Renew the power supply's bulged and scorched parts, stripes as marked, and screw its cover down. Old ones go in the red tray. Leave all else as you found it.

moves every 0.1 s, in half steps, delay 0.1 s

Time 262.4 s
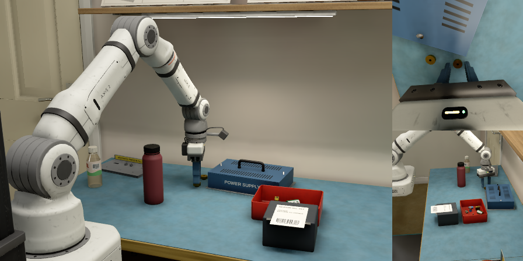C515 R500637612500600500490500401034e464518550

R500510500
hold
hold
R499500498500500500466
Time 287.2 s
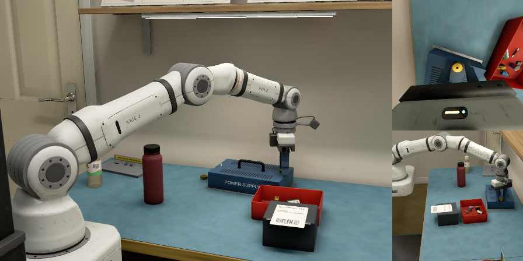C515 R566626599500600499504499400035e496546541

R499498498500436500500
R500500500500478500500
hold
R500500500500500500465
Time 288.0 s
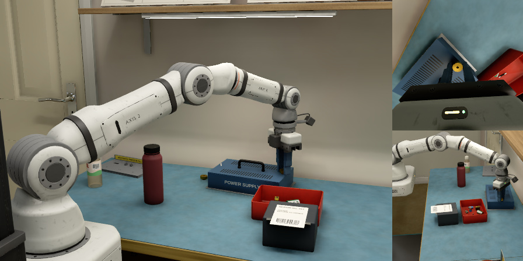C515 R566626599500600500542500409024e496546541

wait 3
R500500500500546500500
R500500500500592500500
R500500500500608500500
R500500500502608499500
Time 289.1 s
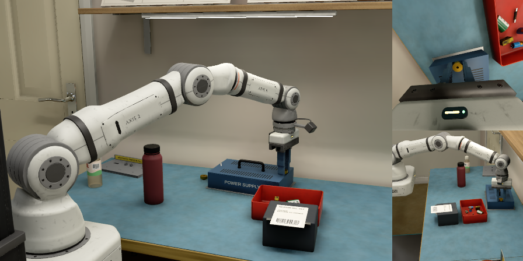C515 R566626598500600499433499426024e496546541

R500500500502608499500
R500500500502610499500
R500500500502610499500
R500500500500608500500
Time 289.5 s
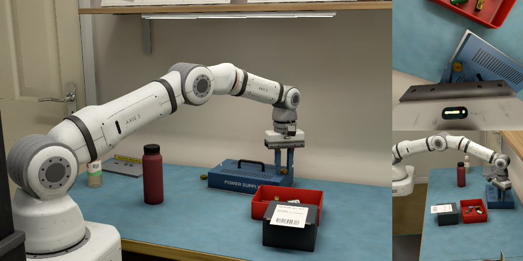C515 R566626598500600500400500498024e496546541

R500500500500608500500
R500500500502608499500
R500500500502608499500
R500500500502610501500
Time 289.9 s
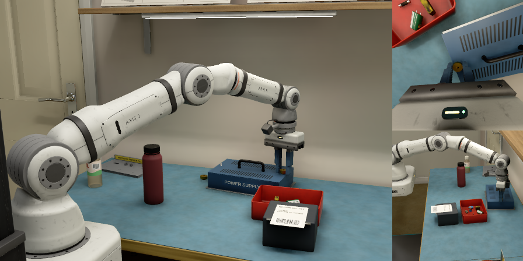C515 R566626598500600499430501572024e496546541

R500500500502610501500
R500500500502608501500
R502500499502608499500
R502500499502610499500
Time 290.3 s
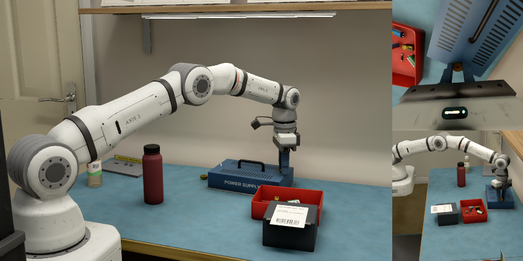C515 R566626598500600499505501600024e496546541

R502500499502610499500
R502500499502608499500
R502500499502608499500
R502500499502610499500
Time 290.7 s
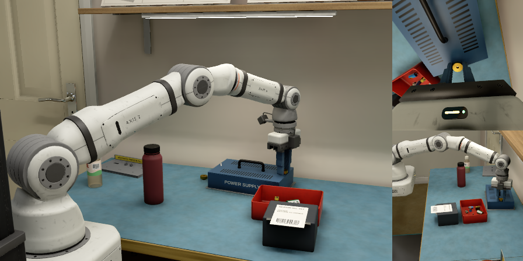C515 R566626599500600499577501564024e496547541

R502500499502610499500
R502500499502608499500
R500500500501608498500
R499500498501602498511
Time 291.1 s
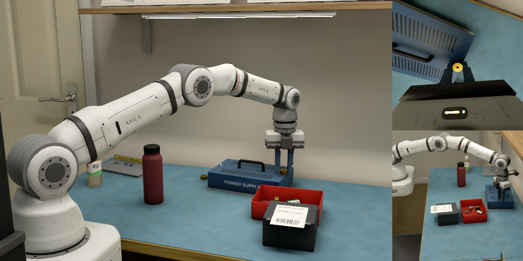C515 R566626599499600500599501487023e496547541

R499500498500564500500
hold
hold
R501500502499492498500
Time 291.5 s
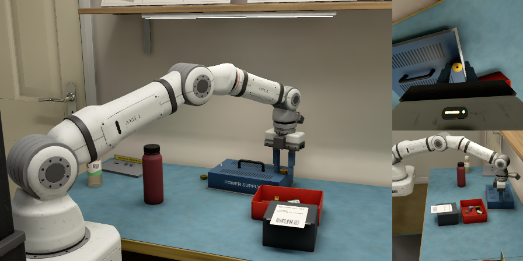C515 R566626598500600500581500442034e496546540

R501500502499454498500
R500500500500414500500
R499498498500394500500
R499498498500392500500
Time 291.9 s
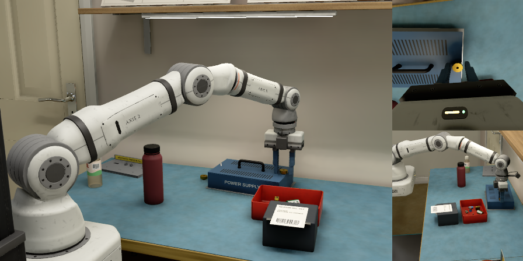C515 R566626599500600500596500472034e496546541

R500498500500392500500
R500500500498392501500
R500500500498390499500
R500500500500390500500
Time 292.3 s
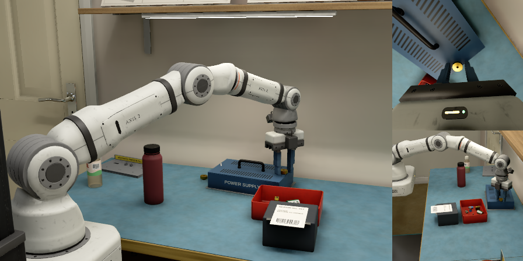C515 R566626598500600500586500551034e496546540

R500498500500392500500
R500500500500392500500
R498500501500390500500
R499500498500390500500
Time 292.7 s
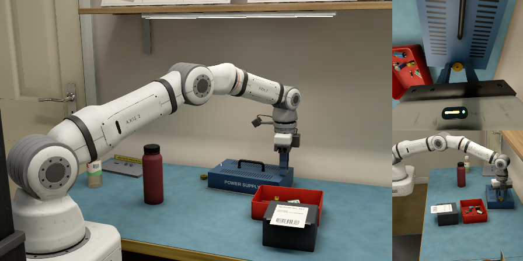C515 R566626599500600500521500598034e496546540

R501498498498392499500
R500498500498392499500
R499500502500392500500
R500500500500392500500
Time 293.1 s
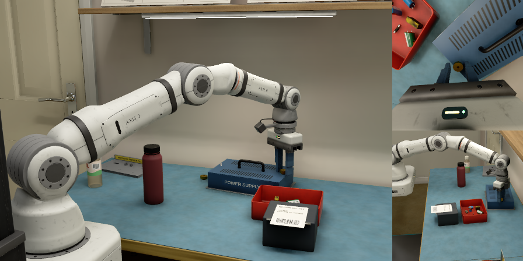C515 R566626598500600499442501582034e496546541

R499500498500392500500
R500500500499390498500
R500500500499390498500
R500498500498392501500
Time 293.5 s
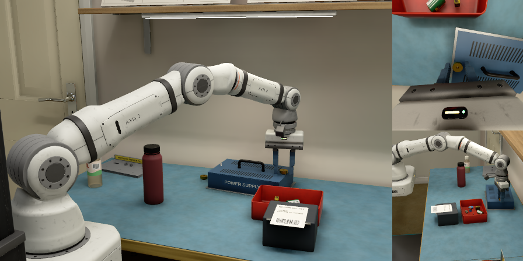C515 R566626598500600500401500513034e496546540

R500498500498392501500
R500500500500390500500
R499500498499390498500
R499500498499392498500
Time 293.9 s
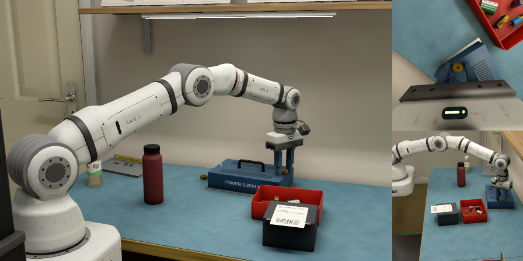C515 R566626599500600500423500436034e496546541

R500498500500392500500
R500498500500392500500
R500500500500392500500
R500500500499398498500
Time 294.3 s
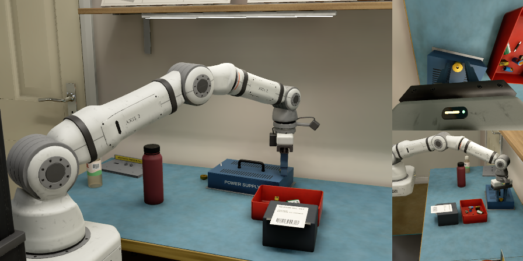C515 R566626598500600500494500400034e496546540

R500500500499436498500
R500498500500478500500
hold
R500500500500500500466
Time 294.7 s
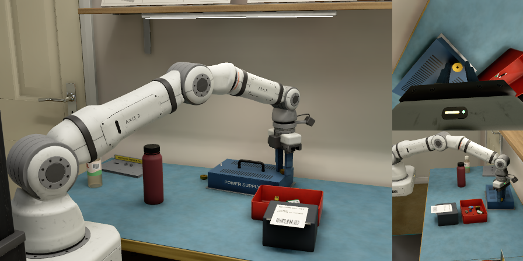C515 R566626598500600500542500409034e496546540

hold
hold
hold
hold
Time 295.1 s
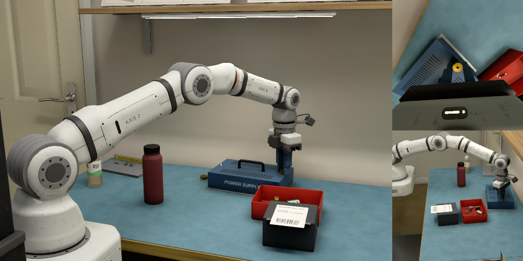C515 R566626599500600500542500409023e496546540

hold
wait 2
R500500500500542500500
R500500500500586500500
R500500500500600500500
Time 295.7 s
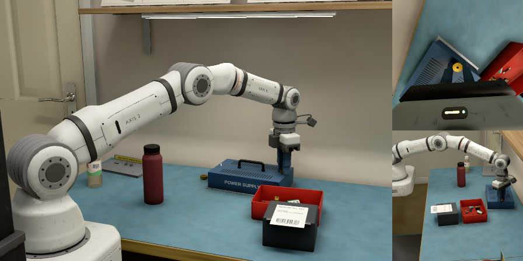C515 R566626599500600500521500402022e496546541

R500500500501600502500
R500500500502600501500
R500500500502600499500
R500500500500602500500
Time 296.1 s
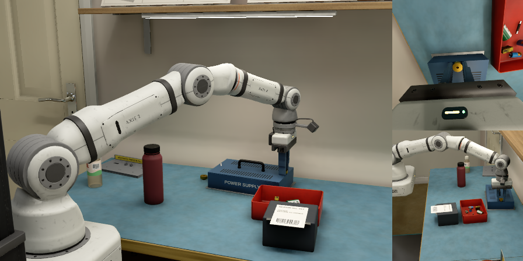C515 R566626598500600500448500415022e496546541

R500500500500602500500
R500500500502600499500
R500500500502600499500
R500500500502600499500
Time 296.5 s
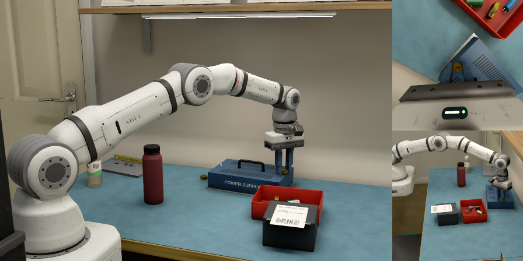C515 R566626598500600500403500474022e496546541

R500500500500600500500
R500500500500602500500
R500500500500602500500
R500500500502600499500
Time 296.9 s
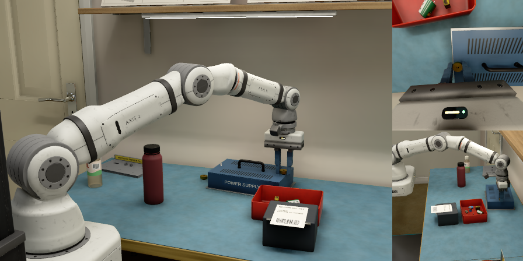C515 R566626598500600499412500548022e496546541

R500500500502600499500
R500500500502602501500
R500500500502602501500
R500500500502600501500
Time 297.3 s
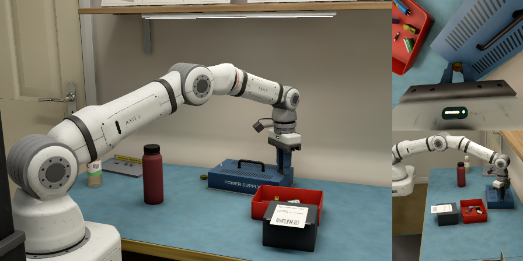C515 R566626598500600499470501595022e496546541

R500500500502600499500
R502500499502600499500
R502500499502594499500
R502500499502560499500
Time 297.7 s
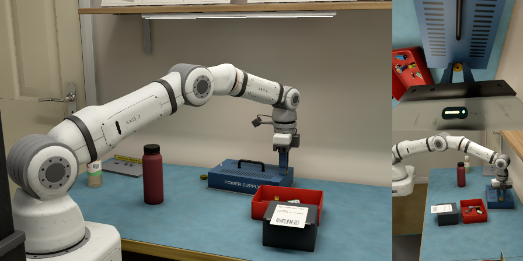C515 R566626598500600499543501590022e496546541

hold
R502500499502506499500
hold
R502500499500504500512
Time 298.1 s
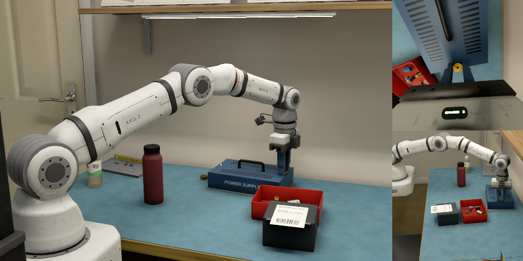C515 R566626599500600500557501582022e496546541

hold
hold
hold
R498498501
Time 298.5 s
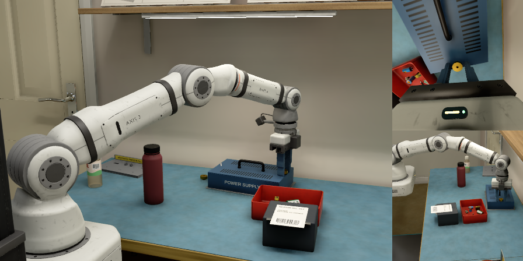C515 R566626598500600499559501581034e496547541

R498488501
R498474501
R498458501502498499500
R496450501502494499500
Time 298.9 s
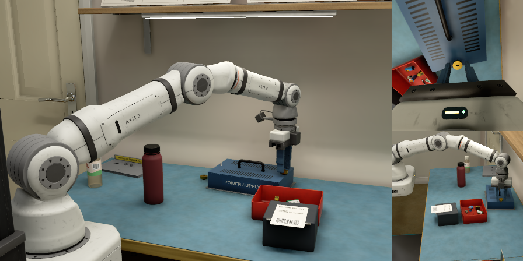C515 R566623599500600500559501581034e496545540

R485462505500484500500
R472480513498472501500
R456494522498456501500
R444498529500440500500
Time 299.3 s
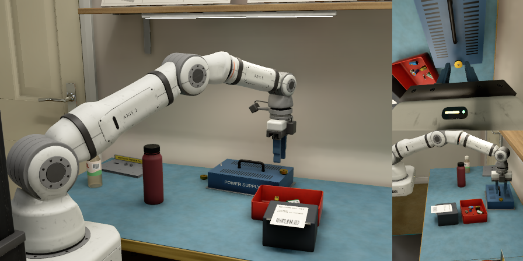C515 R562616601500600500545501589034e493540540

R429498534500426500500
R420498539500416500500
R417500542500412500500
R417500542500412500500
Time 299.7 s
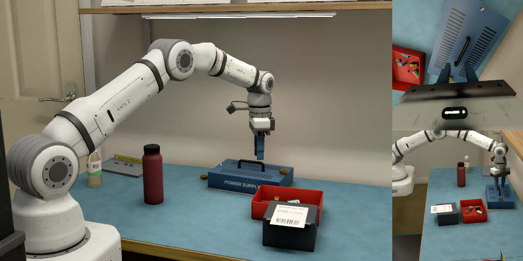C515 R546616608500600500488500599034e485531543

R416500540500410500500
R414498541500410500500
R415500543500410500500
R417500542500412500500
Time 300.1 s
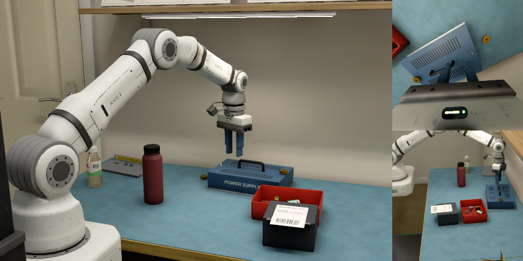C515 R527616618500600500428500570034e476525547

R422502538500416500500
R427504535500422500500
R442518528500438500500
R456536522500454500500
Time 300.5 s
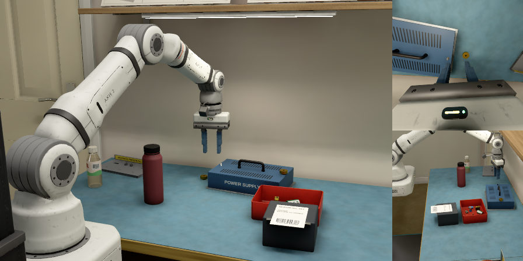C515 R511617626500600500401500516034e467522551

R475554514500470500500
R487562506500484500500
R494554502
R498534501
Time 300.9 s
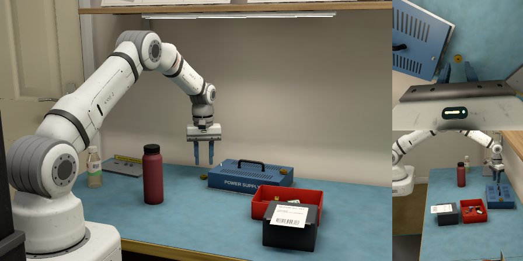C515 R506629628500600500400500496034e465526555

R500516500
hold
hold
hold
R499504498500506500500
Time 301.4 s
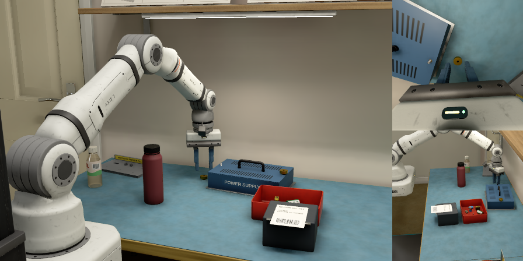C515 R506632628500600500400500496034e466529556

R499514498500512500500
R500524500500516500500
R500530500500516500500
R500528500500510500500
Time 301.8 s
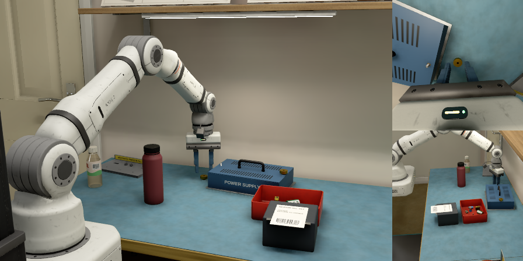C515 R506635628500600500400500504034e466530557

R500522500
hold
hold
R499500498500500500466
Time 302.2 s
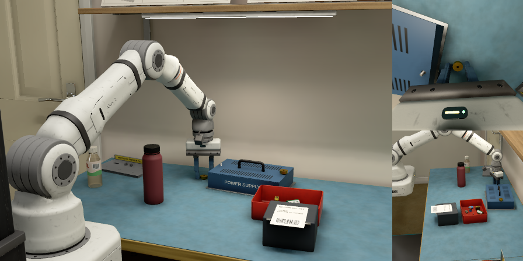C515 R506639628500600500400500509034e467533558

hold
hold
hold
hold
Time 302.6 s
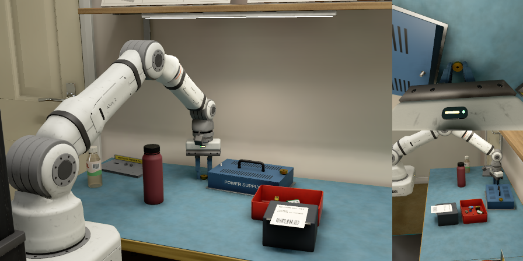C515 R506640628500600500400500509024e467533558

hold
R500486500
R500468500
R500444500
R500424500500498500500
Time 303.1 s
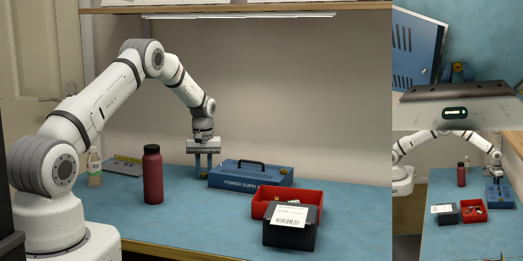C515 R506636628500600500400500509024e466531558

R501410498500490500500
R505408496500478500500
R509426495500458500500
R513452494498438501500
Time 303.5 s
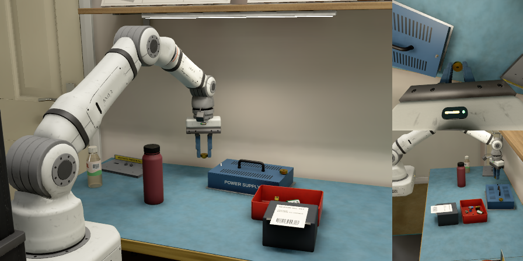C515 R506618628500600500400500500024e464523553

R517478493498420501500
R519492492500410500500
R519500492499408498500
R519500492499406498500
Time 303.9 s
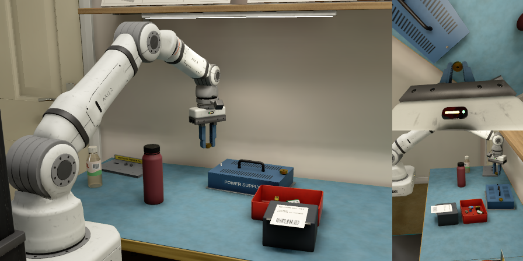C515 R509612627500600500416499446024e465521551

R519500492500406500500
R520500492500406500500
R520500490499406498500
R518500490499406498500
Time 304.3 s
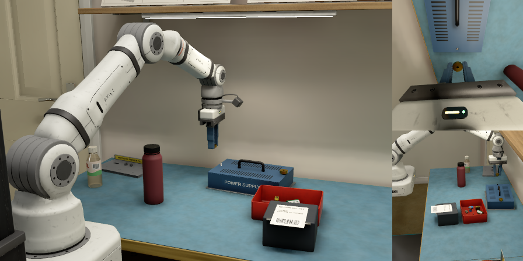C515 R514612625500600500471500404024e467522551

R519498492500408500500
R517498493500412500500
R515502493500426500500
R511504495500444500500
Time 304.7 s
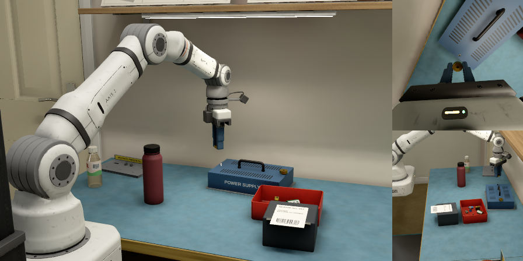C515 R518612623500600500539500408024e469522550

R507512496500466500500
R504516499500484500500
R500512500500494500500
hold
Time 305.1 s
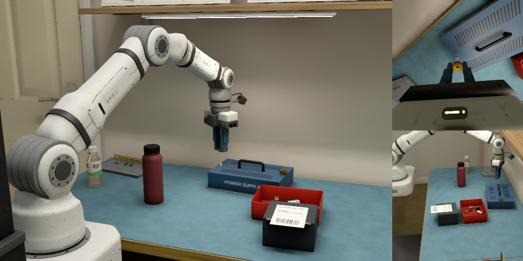C515 R519614622500600500563500423024e470523550

hold
hold
R500512500
R499526498
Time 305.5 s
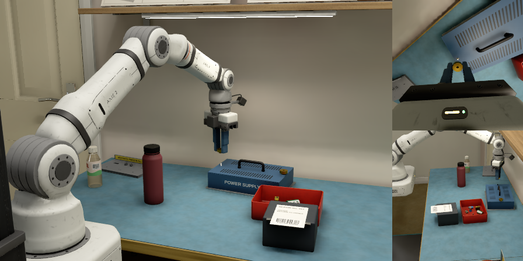C515 R519615622500600500564500423024e470524550

R499536498
R500536500
R500528500
R500518500
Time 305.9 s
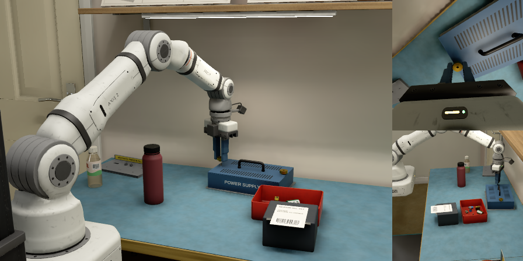C515 R519623622500600500564500423024e471526551

R499512498
R500510500
hold
hold
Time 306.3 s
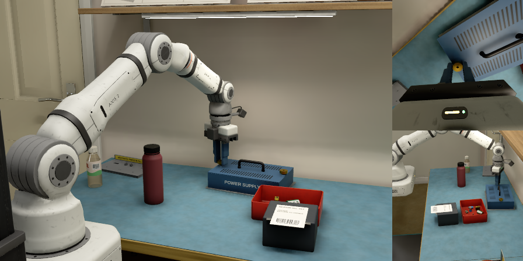C515 R519625622500600500564500423024e472527552

R499504498500544500500
R499504498500590500500
R499504498500608500500
R499504498501610502500
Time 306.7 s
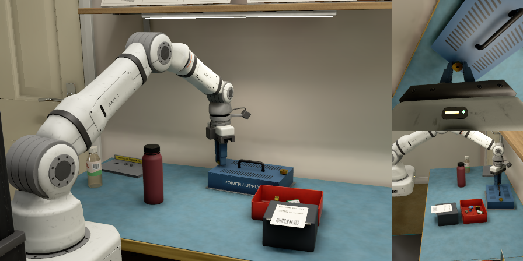C515 R519625622500600500526500404024e472527552

R499504498501610502500
R499504498501610502500
R499504498501610502500
R499504498501610502500
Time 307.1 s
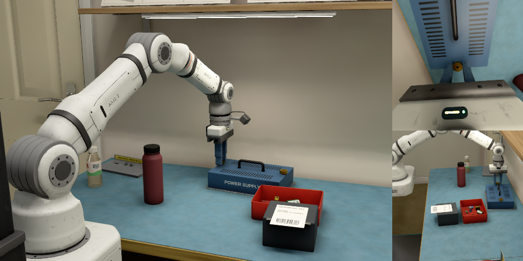C515 R519625622500600500447500415024e472528552

R499504498500610500500
R499504498500610500500
R499504498501610502500
R499504498501610502500
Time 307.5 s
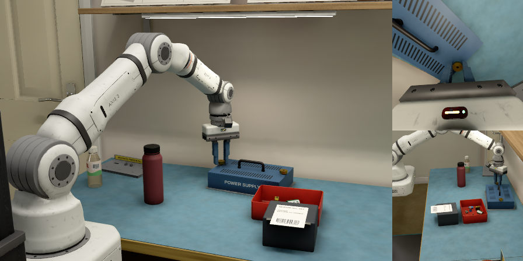C515 R519625622500600500402500481024e472528552

R499504498500610500500
R499504498500610500500
R499504498501610502500
R499504498501610502500
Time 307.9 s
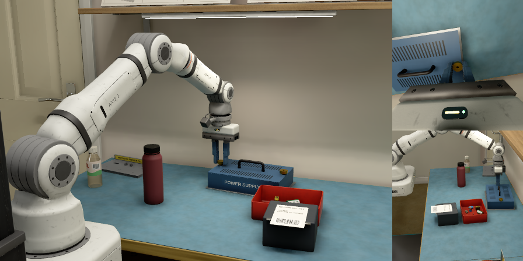C515 R519625622500600500419500559024e472528552

R499504498502610501500
R499504498502610501500
R499504498501610502500
R499504498501610502500
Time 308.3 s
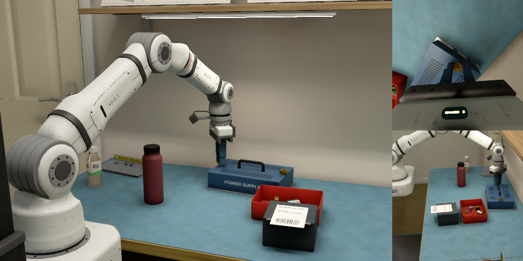C515 R519625622500600500488500599024e472528552

R499504498501610502500
R499504498501610502500
R499504498502610499500
R499504498502610499500
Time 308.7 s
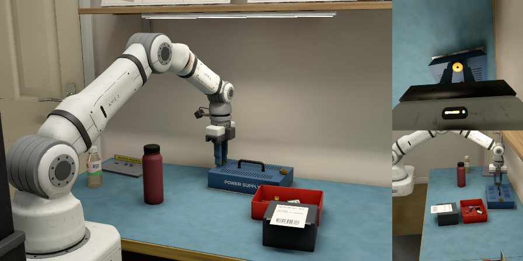C515 R519625622500600500564500577024e472528552

R499504498501610502500
R499504498501610502500
R499504498500610500500
R499504498500602500510
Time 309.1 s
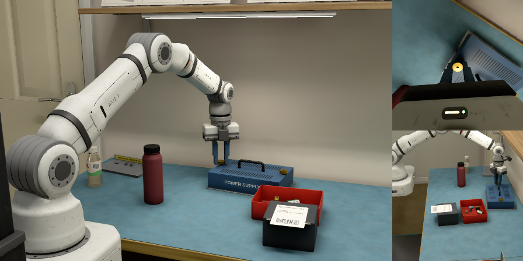C515 R519625622500600500600500506024e472528552

R499504498501564502500
R499504498500524500500
R500504500
R498498501500492500500
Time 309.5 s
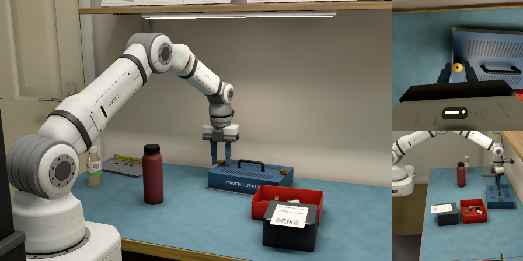C515 R519626622500600500594500467034e472528552

R500498500500454500500
R500498500500414500500
R500500500500396500500
R500500500500392500500
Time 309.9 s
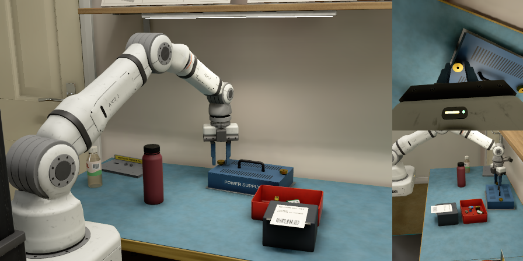C515 R519626622500600500599500510034e472528552

R500498500500390500500
R500498500500390500500
R499498498499392498500
R499500498499392498500
